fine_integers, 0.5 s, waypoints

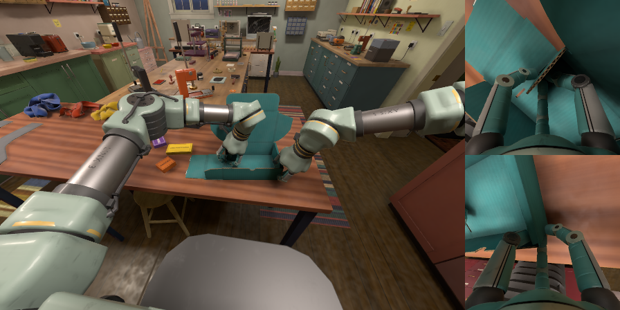R 490 -109 37, 20 19 -96, -58 -77 -27, 5, tips 0 -12 150, 11 6 148, -6 3 146. L 555 97 17, 9 33 -94, 99 -17 3, 11, tips 0 14 145, 15 -9 147, -9 -5 143. Base. Camera 106 11 469, 73 11 -68, 14 -99 0
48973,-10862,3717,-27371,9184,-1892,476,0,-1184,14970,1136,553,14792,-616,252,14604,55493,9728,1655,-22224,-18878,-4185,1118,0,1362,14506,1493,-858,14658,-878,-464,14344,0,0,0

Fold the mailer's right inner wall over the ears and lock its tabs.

49084,-10799,3385,-27367,9183,-1873,0,0,-711,14742,-236,-306,13983,602,-229,13881,55604,9878,2349,-24247,-21294,-2029,2767,0,2227,14777,1593,-958,14658,-2197,-1283,14903,4,2,2
